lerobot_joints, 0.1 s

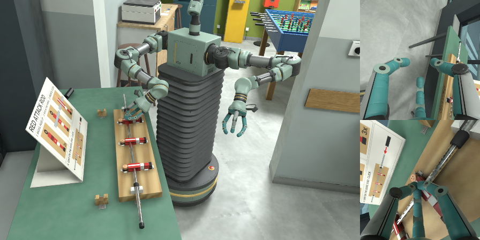R joints 87 1 -109 98 104 -136 9, 529 -35 881, 57 -46 -69, -53 44 -73, 3, tips 0 -12 150, 9 -4 146, -6 -4 146. L joints 59 105 -75 139 55 -64 -87, 380 504 963, 68 24 -69, 66 23 72, 49, tips 0 32 147, 28 -16 147, -28 -16 147. Torso joints 339. Base. Camera 1428 936 1695, -69 -49 -53, -60 79 6
{"right_j1.pos": 86.6, "right_j2.pos": 1.1, "right_j3.pos": -108.5, "right_j4.pos": 97.8, "right_j5.pos": 103.9, "right_j6.pos": -136.2, "right_j7.pos": 9.4, "right_grip.pos": 2, "right_thumb_x.pos": 0.0, "right_thumb_y.pos": -12.2, "right_thumb_z.pos": 149.8, "right_index_x.pos": 8.6, "right_index_y.pos": -4.2, "right_index_z.pos": 146.0, "right_middle_x.pos": -6.1, "right_middle_y.pos": -3.7, "right_middle_z.pos": 145.9, "left_j1.pos": 59.4, "left_j2.pos": 105.0, "left_j3.pos": -74.7, "left_j4.pos": 139.0, "left_j5.pos": 55.0, "left_j6.pos": -64.1, "left_j7.pos": -86.5, "left_grip.pos": 35, "left_thumb_x.pos": 0.0, "left_thumb_y.pos": 32.5, "left_thumb_z.pos": 146.9, "left_index_x.pos": 28.5, "left_index_y.pos": -16.2, "left_index_z.pos": 146.9, "left_middle_x.pos": -28.4, "left_middle_y.pos": -16.1, "left_middle_z.pos": 146.9, "t1.pos": 339.1, "forward.pos": 0.0, "left.pos": 0.0, "turn_left.pos": 0.0}

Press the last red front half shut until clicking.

{"right_j1.pos": 87.3, "right_j2.pos": 1.6, "right_j3.pos": -108.4, "right_j4.pos": 97.7, "right_j5.pos": 104.9, "right_j6.pos": -135.8, "right_j7.pos": 8.7, "right_grip.pos": 0, "right_thumb_x.pos": 0.0, "right_thumb_y.pos": -2.4, "right_thumb_z.pos": 145.2, "right_index_x.pos": 1.9, "right_index_y.pos": 0.5, "right_index_z.pos": 143.9, "right_middle_x.pos": -0.1, "right_middle_y.pos": -0.2, "right_middle_z.pos": 144.0, "left_j1.pos": 59.4, "left_j2.pos": 104.8, "left_j3.pos": -74.4, "left_j4.pos": 138.9, "left_j5.pos": 55.4, "left_j6.pos": -64.4, "left_j7.pos": -86.6, "left_grip.pos": 35, "left_thumb_x.pos": 0.0, "left_thumb_y.pos": 32.7, "left_thumb_z.pos": 146.9, "left_index_x.pos": 29.1, "left_index_y.pos": -16.6, "left_index_z.pos": 146.6, "left_middle_x.pos": -28.9, "left_middle_y.pos": -16.6, "left_middle_z.pos": 146.5, "t1.pos": 338.6, "forward.pos": 0.2, "left.pos": -0.1, "turn_left.pos": 0.0}
